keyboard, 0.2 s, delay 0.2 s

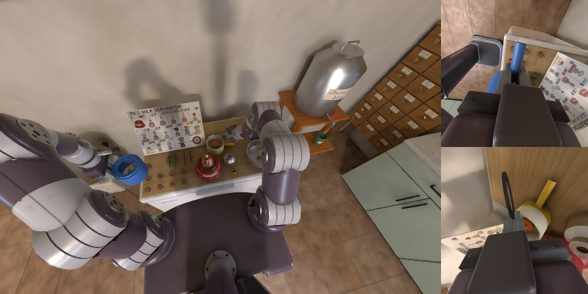R 40 758 575, -43 76 49, 44 65 -62, 3. L -467 599 245, 0 100 1, -22 -1 98, 18. Base. Camera 888, 0 84 54, 100 0 0

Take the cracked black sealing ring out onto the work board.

R> d17 f27 w27 k2 e4 l2 x3 L> x18
